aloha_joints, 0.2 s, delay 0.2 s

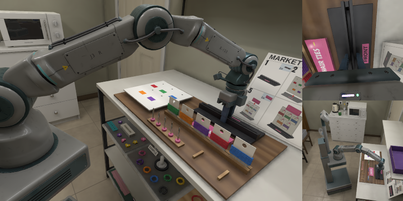R joints 41 60 2 54 -2 66 -105, 585 -436 36, 0 1 -100, 91 -41 0, 23. Torso joints 458. Base. Camera -79 -477 409, 76 45 -47, 53 -85 5
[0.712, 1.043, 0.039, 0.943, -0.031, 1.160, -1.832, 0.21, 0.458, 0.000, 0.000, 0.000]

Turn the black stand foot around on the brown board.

[0.713, 0.856, 0.046, 1.111, -0.031, 1.176, -1.824, 0.11, 0.458, 0.000, 0.000, 0.000]
